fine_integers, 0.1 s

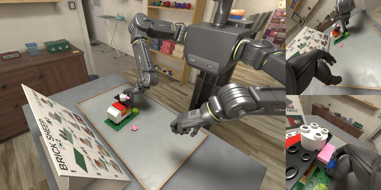R 550 -143 37, 30 4 -95, 19 -98 1, 26, tips 13 20 104, 19 58 105, 6 59 105, -8 36 47, -18 35 43. L 541 216 138, 0 0 -100, -54 84 0, 40, tips 12 -12 104, 20 -65 105, 5 -66 105, -8 -33 55, -18 -32 50. Base. Camera 864 376 535, -52 -62 -59, -77 63 1
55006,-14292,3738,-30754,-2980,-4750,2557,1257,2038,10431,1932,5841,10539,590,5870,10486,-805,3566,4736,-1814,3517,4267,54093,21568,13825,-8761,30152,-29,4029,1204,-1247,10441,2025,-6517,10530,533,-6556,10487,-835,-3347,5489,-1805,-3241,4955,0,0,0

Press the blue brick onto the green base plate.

55012,-14255,3052,-30761,-2978,-4732,1091,1567,5061,9206,1752,4107,10015,493,4318,9887,-816,3492,4789,-1788,3520,4260,54093,21595,13820,-8759,30152,-16,4059,1220,-1214,10442,2029,-6522,10528,537,-6564,10484,-839,-3346,5472,-1785,-3242,4957,13,5,4
